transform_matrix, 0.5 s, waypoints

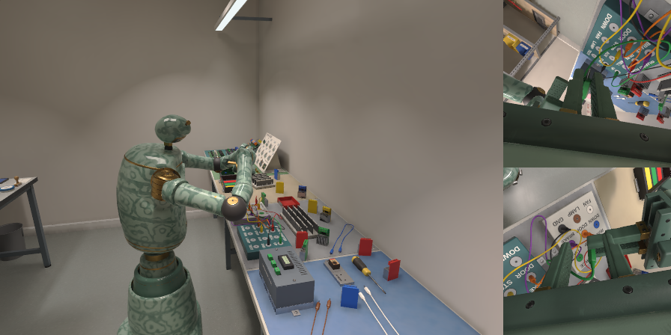R 428 -53 254, -1 65 -76, 20 74 64, 40. L 451 -21 224, -20 -72 -66, 93 7 -36, 11. Base. Camera 184 -1403 730, 21 94 -28, 97 -22 -1
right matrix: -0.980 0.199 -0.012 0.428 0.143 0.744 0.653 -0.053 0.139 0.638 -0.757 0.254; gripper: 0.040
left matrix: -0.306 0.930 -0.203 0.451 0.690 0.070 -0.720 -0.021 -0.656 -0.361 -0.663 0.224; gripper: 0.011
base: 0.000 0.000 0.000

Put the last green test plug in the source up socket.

right matrix: -0.978 0.210 -0.015 0.455 0.144 0.722 0.677 -0.046 0.153 0.660 -0.736 0.236; gripper: 0.027
left matrix: -0.307 0.930 -0.204 0.452 0.690 0.070 -0.720 -0.022 -0.655 -0.361 -0.663 0.224; gripper: 0.000
